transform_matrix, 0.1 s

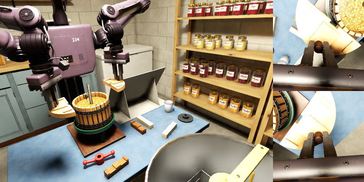R 441 -177 314, 0 1 -100, 71 -71 -1, 16. L 387 132 324, 0 0 -100, -84 -54 0, 16. Base. Camera 1048 -224 584, -75 52 -41, 59 81 -5
right matrix: 0.706 0.709 -0.002 0.441 0.709 -0.706 0.005 -0.177 0.002 -0.005 -1.000 0.314; gripper: 0.016
left matrix: 0.543 -0.840 0.000 0.387 -0.840 -0.543 0.000 0.132 0.000 0.000 -1.000 0.324; gripper: 0.016
base: 0.000 0.000 0.000

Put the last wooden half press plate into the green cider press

right matrix: 0.706 0.709 -0.003 0.441 0.709 -0.706 0.004 -0.175 0.001 -0.004 -1.000 0.315; gripper: 0.000
left matrix: 0.543 -0.840 0.000 0.373 -0.840 -0.543 -0.002 0.118 0.002 0.001 -1.000 0.317; gripper: 0.000
